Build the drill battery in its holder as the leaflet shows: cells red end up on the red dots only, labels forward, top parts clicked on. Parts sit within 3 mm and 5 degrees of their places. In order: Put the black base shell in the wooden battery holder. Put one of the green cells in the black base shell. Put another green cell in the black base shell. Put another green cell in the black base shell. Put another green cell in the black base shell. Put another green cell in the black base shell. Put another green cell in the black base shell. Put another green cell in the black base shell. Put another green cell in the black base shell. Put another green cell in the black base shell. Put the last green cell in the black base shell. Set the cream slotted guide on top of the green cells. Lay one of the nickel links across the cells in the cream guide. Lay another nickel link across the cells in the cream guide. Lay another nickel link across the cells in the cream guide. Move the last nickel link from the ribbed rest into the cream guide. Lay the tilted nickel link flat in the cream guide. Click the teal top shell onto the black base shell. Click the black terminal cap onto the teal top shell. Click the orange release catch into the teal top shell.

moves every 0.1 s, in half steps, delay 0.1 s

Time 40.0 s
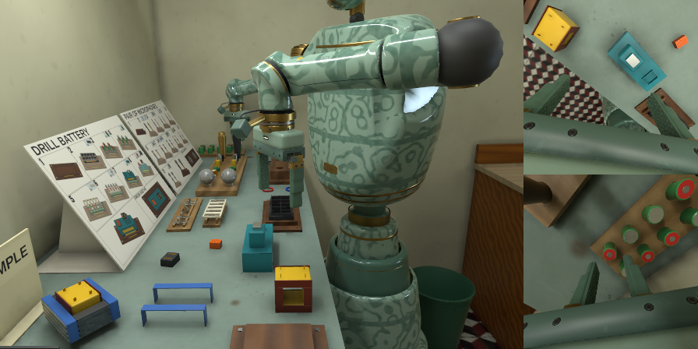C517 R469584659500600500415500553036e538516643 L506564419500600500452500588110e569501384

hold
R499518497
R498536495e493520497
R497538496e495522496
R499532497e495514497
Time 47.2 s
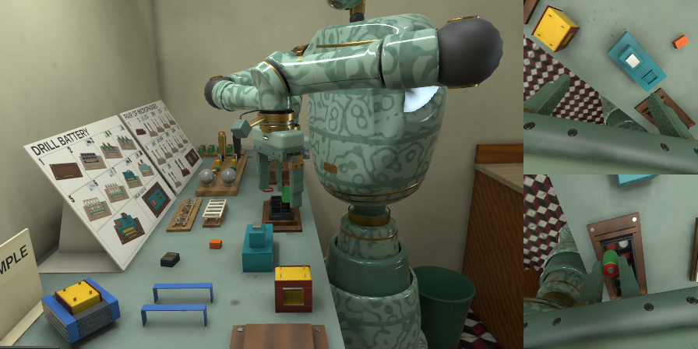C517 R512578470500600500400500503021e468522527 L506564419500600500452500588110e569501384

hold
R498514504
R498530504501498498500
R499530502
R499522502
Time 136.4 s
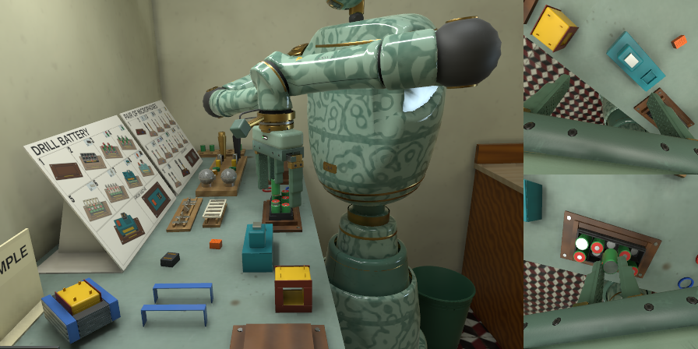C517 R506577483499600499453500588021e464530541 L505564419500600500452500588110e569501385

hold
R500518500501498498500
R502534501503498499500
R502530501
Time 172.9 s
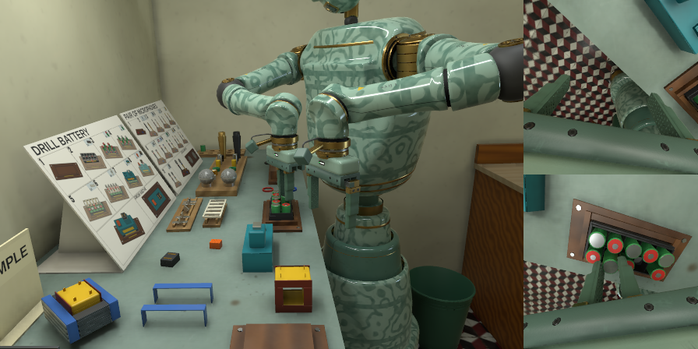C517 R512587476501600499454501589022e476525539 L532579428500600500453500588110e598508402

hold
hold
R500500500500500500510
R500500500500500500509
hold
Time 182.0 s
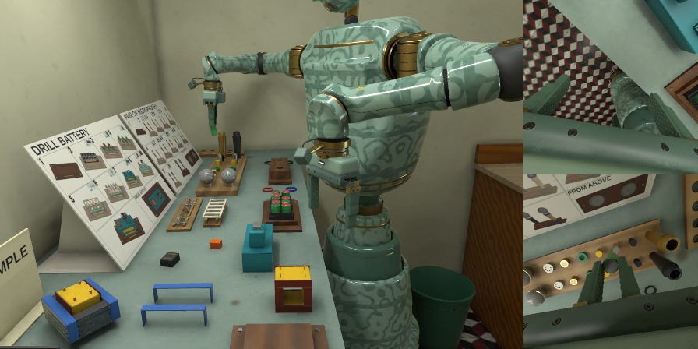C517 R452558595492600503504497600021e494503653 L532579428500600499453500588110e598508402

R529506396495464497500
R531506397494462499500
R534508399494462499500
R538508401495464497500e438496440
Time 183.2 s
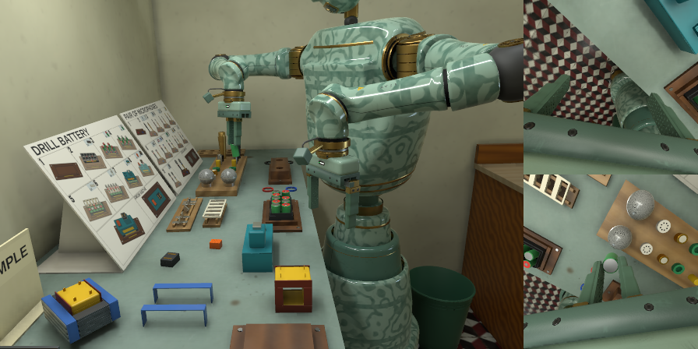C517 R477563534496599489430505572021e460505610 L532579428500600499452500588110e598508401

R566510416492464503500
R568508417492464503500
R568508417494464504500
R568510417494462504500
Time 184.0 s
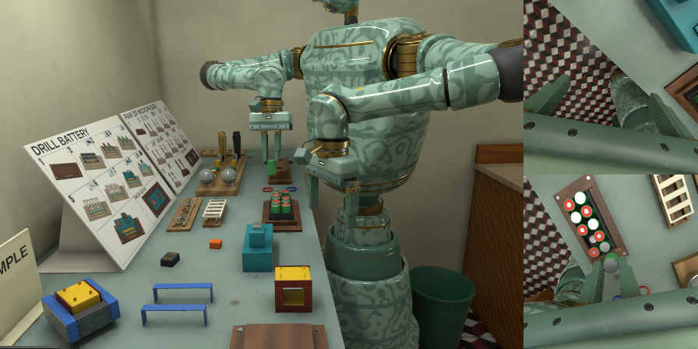C517 R505568498498598480403503523021e460512564 L532579428500600500453500588110e598508401

R531530462494476504500
R512536488495486502500
R502528501497494501500
R499518502
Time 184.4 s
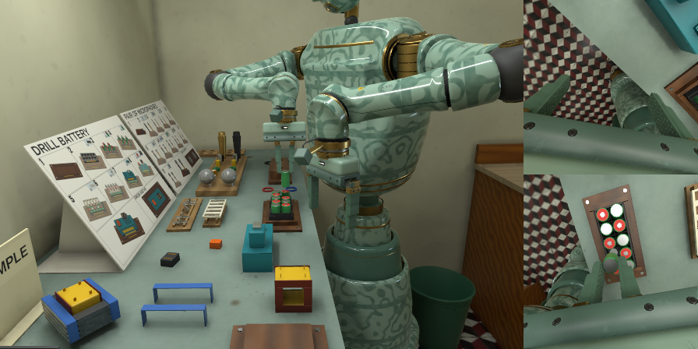C517 R512574489499597476400500505021e464519555 L532579427500600500453500588110e598508401

hold
hold
hold
R500516500500498500500
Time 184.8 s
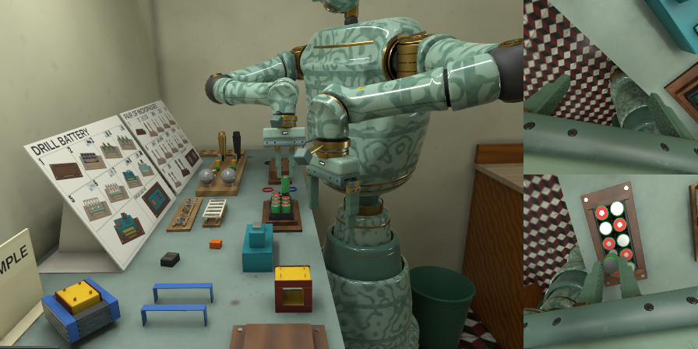C517 R512576489499597476400500505021e464521556 L532579427500600500453500588110e598508401

R501532498
R501530498
R500522500
R501520503
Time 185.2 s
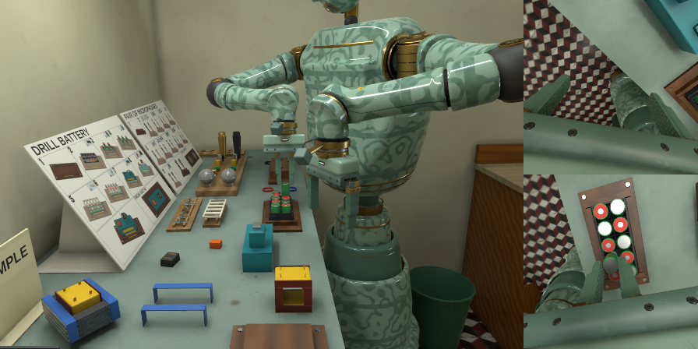C517 R512581489499597476400500504021e465525556 L532579428500600500453500588110e598508401

R501520503
R502516501
R502512501
hold
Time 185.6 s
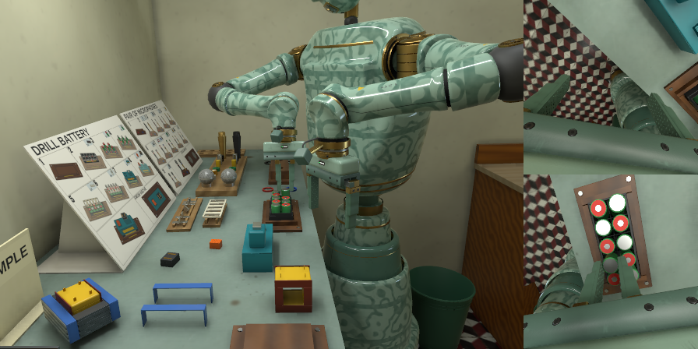C517 R512586489499597476400500504021e466528557 L532579428500600500453500588110e598508401

R500500500
hold
hold
R500498500500500500510
R500498500500500500509
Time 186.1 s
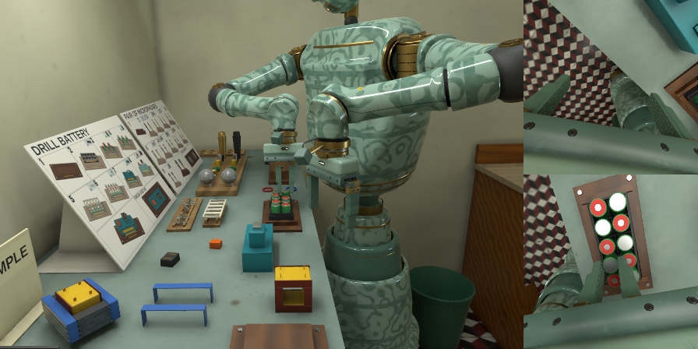C517 R512587489499597476400500504021e466528557 L532579428500600500453500588110e598508401

hold
hold
R502496501
R501478503
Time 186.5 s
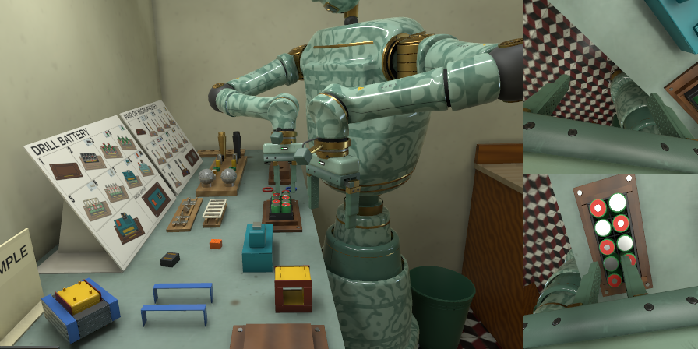C517 R512586489499597476400500504030e466528557 L532579428500600500453500588110e598508401

R495460502503498499532
R467462500507498499500e488472507
R435472496511500501500e485476517
R413486497513500500500
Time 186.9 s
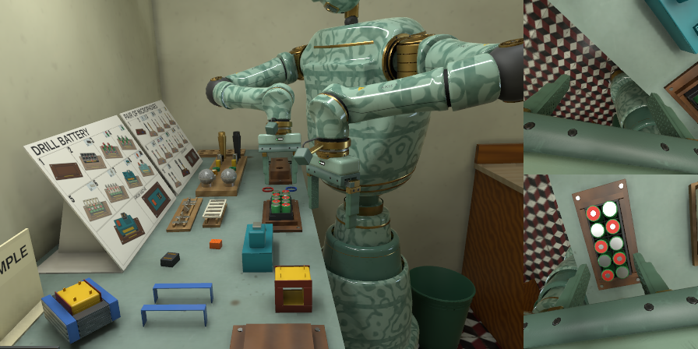C517 R507580489500598479400501503062e464523557 L532579428500600500453500588110e598508401

R402496496513500500500
R401500495512500499500
R401500493511500501500
R401500495513500502500
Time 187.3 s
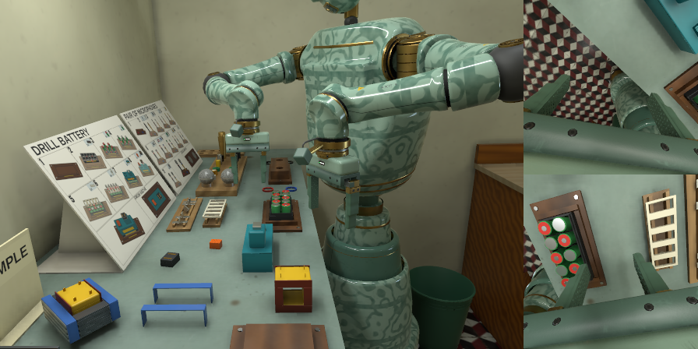C517 R486578487501599489400501503062e462520562 L532579428500600500453500588110e598508401

R404502497513500502500
R422516496511500501500
R444532498511500501500
R471538500
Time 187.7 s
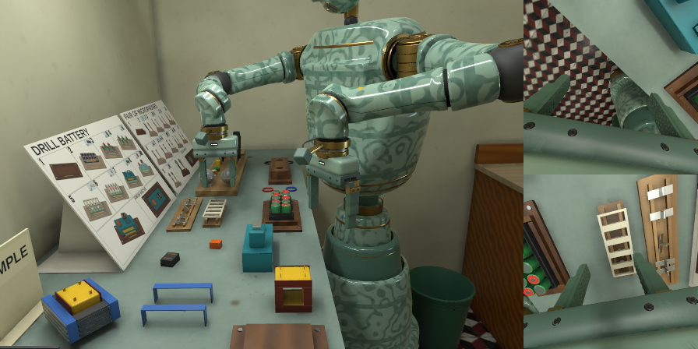C517 R467581486501600498400501503062e462519560 L532579428500600500452500588110e598508401

R493536501
R502526501
R503516499
hold
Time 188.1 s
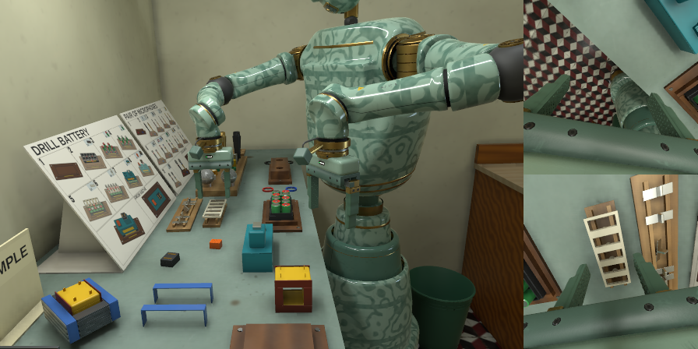C517 R464588486501600500400501503062e464523558 L532579428500600500453500588110e598508401

R502502501
hold
hold
R500514500502500501500
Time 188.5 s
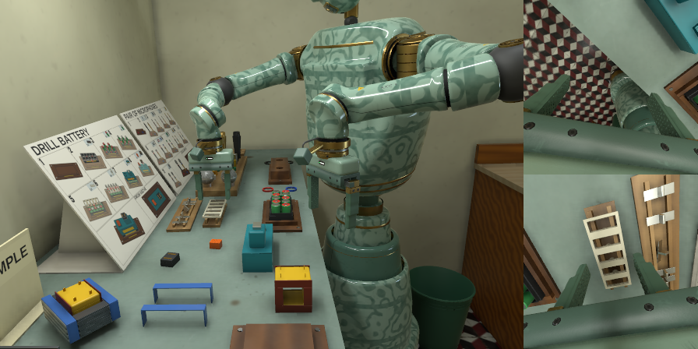C517 R464588486500600500400500503062e464523558 L532579428500600500453500588110e598508401

R500528500
R502530501
R502524501
R502516501
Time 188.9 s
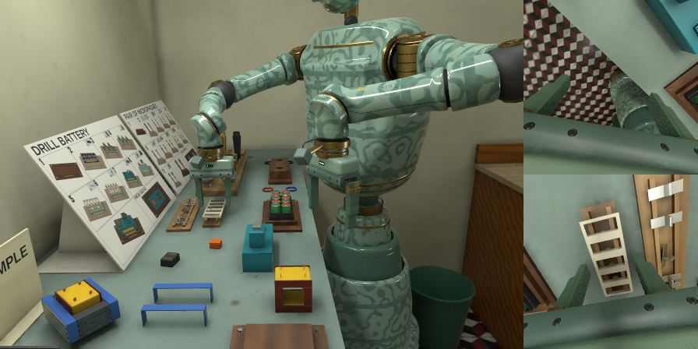C517 R464594486500600500400500503062e465526557 L532579428500600500453500588110e598508401

R502510501
hold
hold
R500498500500498500460
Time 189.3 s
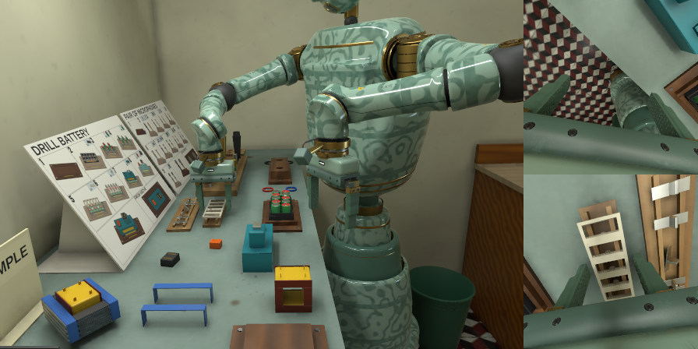C517 R464596486500600500400500503062e466528557 L532579428500600500453500588110e598508401

R500500500500498500460
R500500500500500500460
R502498501500502500490
R502496501499500502490
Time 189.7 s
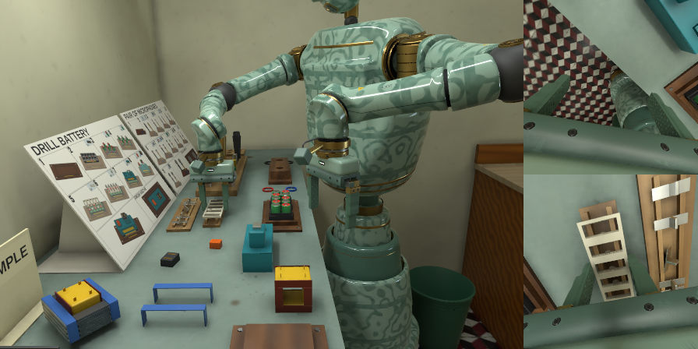C517 R464596486500600501400500502047e466528557 L532579428500600500453500588110e598508401

R500478500499500502490
R500456500
R502434501
R506420505
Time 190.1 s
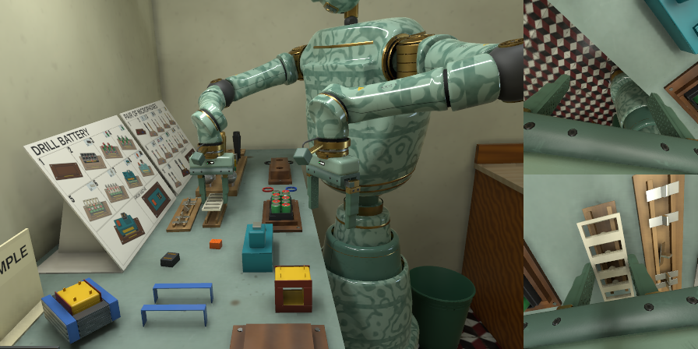C517 R465589486499600500400499503047e465525558 L532579428500600500453500588110e598508401

R530428525
R558448545
R575472557501502498500
R580492560
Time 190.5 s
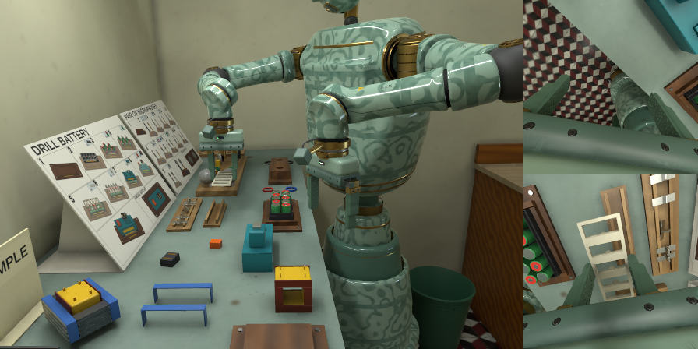C517 R473576493499600499400499503047e461516563 L532579428500600500453500588110e598508401

R572500554
R555500542e496502518
R531500523
hold
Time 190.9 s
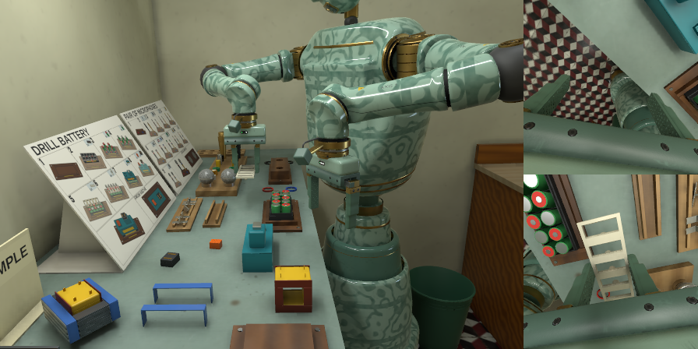C517 R487576503500600500400500503047e459514569 L532579428500600500453500588110e598508401

hold
hold
R518500486
R534500470
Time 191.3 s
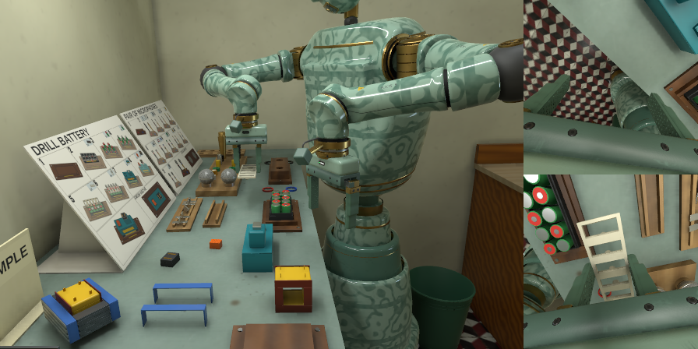C517 R489576502500600500400500503047e459514567 L532579428500600500453500588110e598508401

R551498453
R562500443500500500500
R561506445
R554512452501500498500
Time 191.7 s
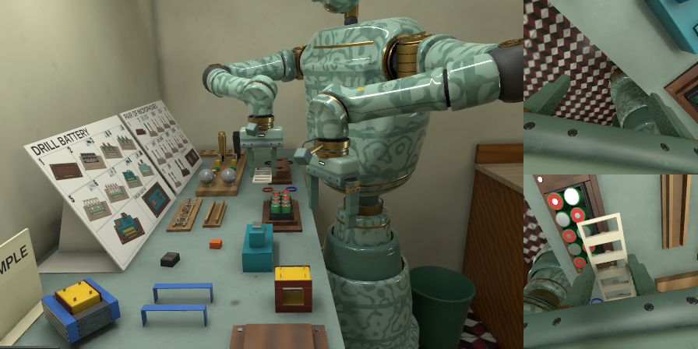C517 R499576492500600501400500503047e463513556 L532579428500600500452500588110e598508401

R542522462
R534530470
R525532481
R514528489e512528493
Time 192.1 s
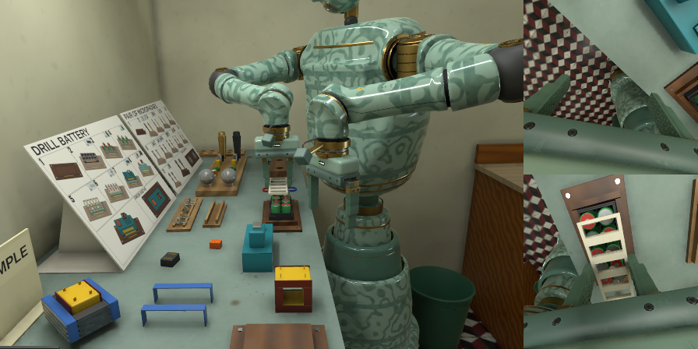C517 R508582484501600502400500504047e469516545 L532579428500600500453500588110e598508401

R506522496e507526499
R500518500
R500514500
R500510500
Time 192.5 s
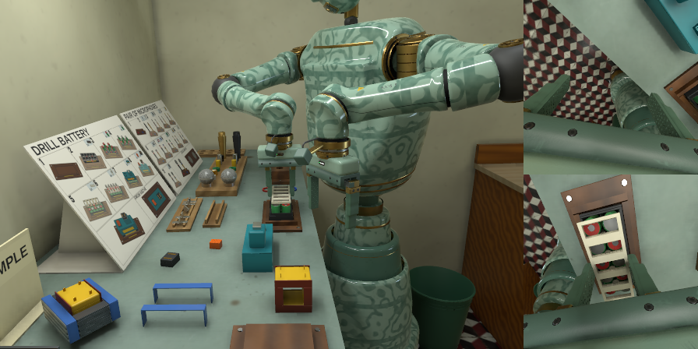C517 R509587483501600501400500504047e471522543 L532579428500600500453500588110e598508401

R502506501
hold
hold
R502500501500500500515
hold
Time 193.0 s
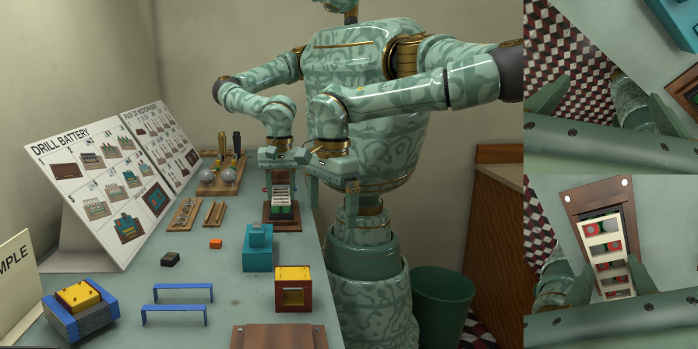C517 R509588483500600501400500503047e472522543 L532579428500600500453500588110e598508401

hold
hold
R499486502 L507498490
R499464502500498500500 L516498470
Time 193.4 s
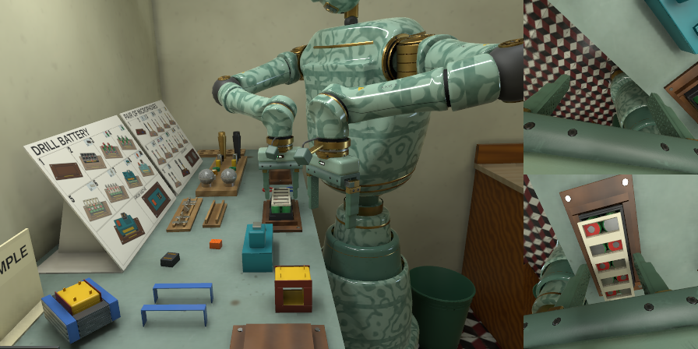C517 R509588483500600501400500503062e472523543 L532579428500600500453500588110e598508401

R481454498500494500460 L528500449
R447462490500488500460 L539500432
R418476486500486500463 L539500428
R403490485498486499500 L534500438
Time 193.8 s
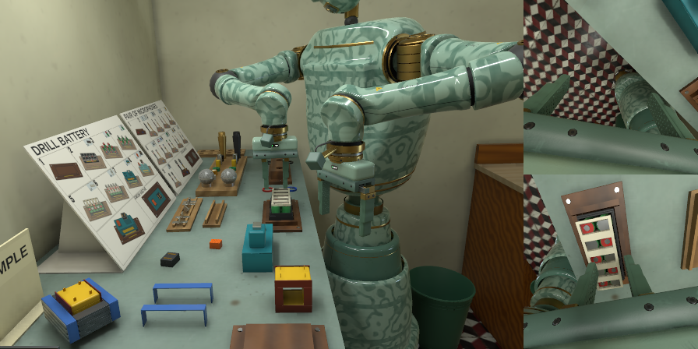C517 R503580482500600501400500498023e469517545 L538579417500600500453500588110e607508403

R395498484497484501500 L523500460
R395500484499484502500 L510498485
R395500484499486502500 L502498496
R397500484499486502500
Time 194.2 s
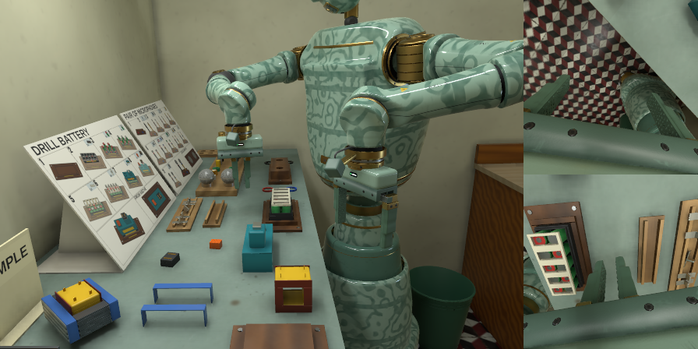C517 R481579478500600500401500487016e467518549 L543579408500600500453500588110e614507404

R409500486499486502500
R426500487499490502500
R451500492499494502500
hold
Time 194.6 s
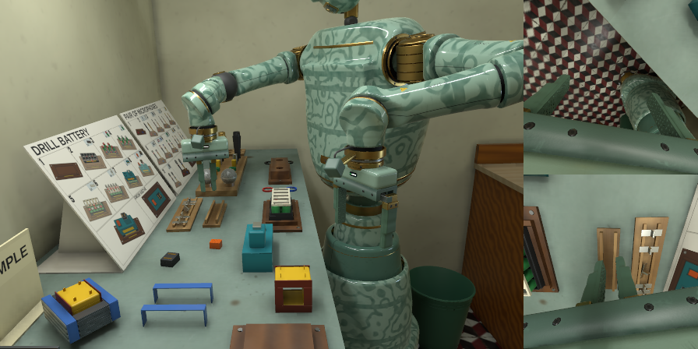C517 R459579475501600500403501477016e469519546 L543579408500600500452500588110e613507404

R498500499
hold
R500500500
hold
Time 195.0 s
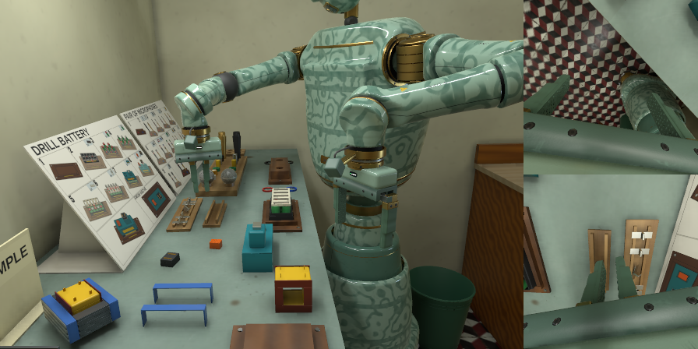C517 R458579475500600500403500476016e469519546 L543579408500600500453500588110e613507404

hold
hold
L501498503
hold
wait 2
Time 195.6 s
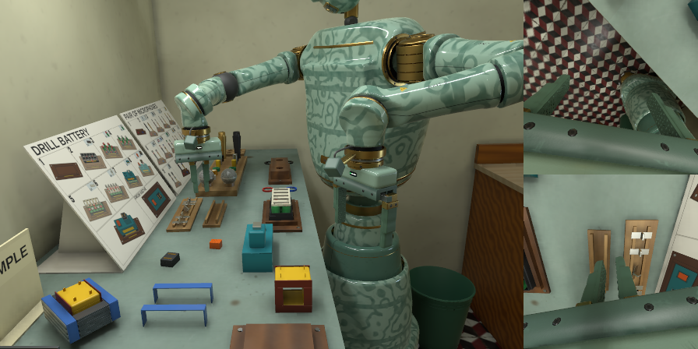C517 R458579475500600500403500476016e469519546 L543579408500600500452500588110e613507404

B501503496
B505513486
B512526473
B517538461
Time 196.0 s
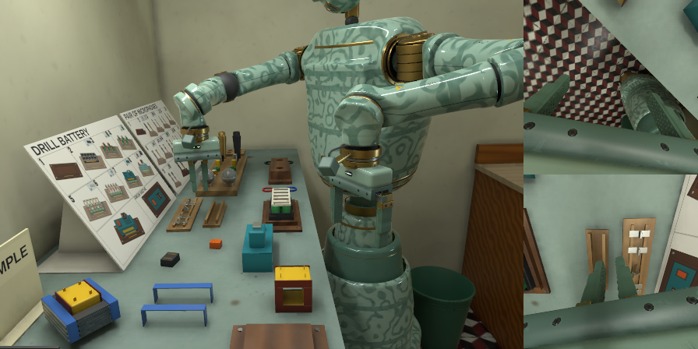C517 R457578475500600500402500479016e469519546 L540578405500600499455501589110e611507401

B521545453
B523548449
B522548450
B519543455
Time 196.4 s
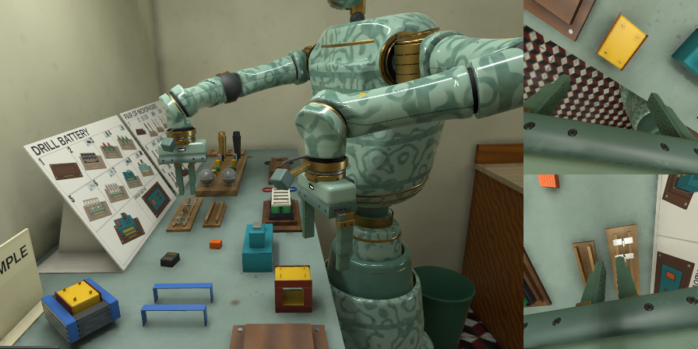C517 R449579470500600500400500493016e472519540 L521579390500600500469500595110e592507377

B515533465
B510521478
hold
hold
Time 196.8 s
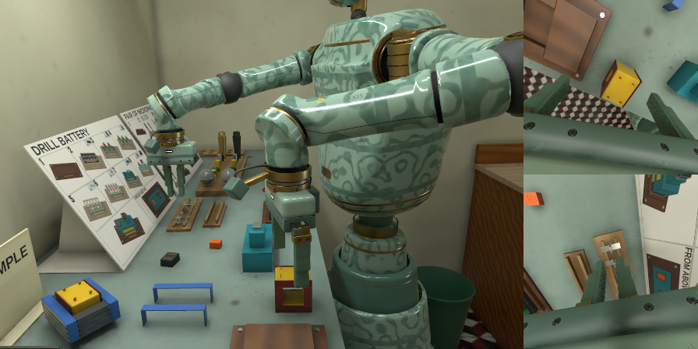C517 R443579469500600500400500503016e473519535 L508579382500600500477500597110e575507360

hold
hold
hold
hold
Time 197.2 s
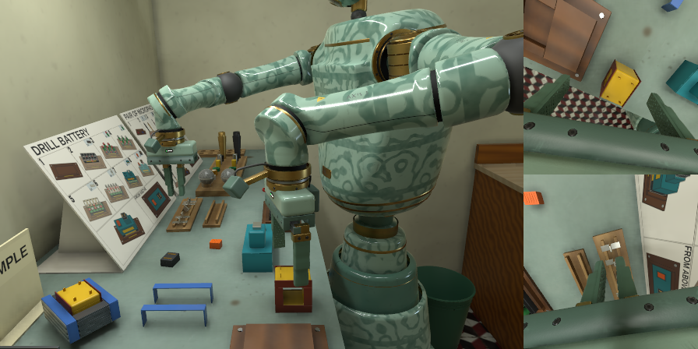C517 R444579469500600500400500502016e473519535 L508579382500600500477500597110e575507360

hold
R502518501500498500500
R502540501500496500500
R500556500500496500500
